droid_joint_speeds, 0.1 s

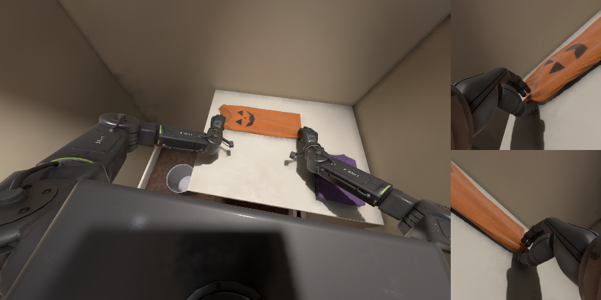R joints 32 53 -73 91 -37 -39 109, 559 -277 21, 52 0 -86, 86 0 52, 21, tips 13 23 104, 17 57 105, 3 57 105, -11 57 102, -23 59 92. L joints 55 31 -105 90 -21 -65 113, 562 102 23, 50 0 -86, -86 0 -50, 22, tips 12 -22 104, 17 -57 105, 3 -56 105, -11 -57 102, -24 -59 92. Torso joints 810. Base. Camera 116 10 640, 44 8 -89, 17 -99 0

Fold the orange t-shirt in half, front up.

[-0.02, 0.09, 0.00, 0.16, 0.06, -0.06, -0.05, 0.64, 0.001, -0.010, -0.002, 0.000, 0.000, 0.000, 0.000, 0.000, 0.000, 0.000, 0.000, 0.000, 0.000, 0.000, 0.000, 0.02, 0.09, 0.01, 0.20, 0.03, -0.10, -0.07, 0.66, 0.000, 0.000, 0.000, 0.000, 0.000, 0.000, 0.000, 0.000, 0.000, 0.000, 0.000, 0.000, 0.000, 0.000, 0.000, 0.000, 0.000, 0.000, 0.00]
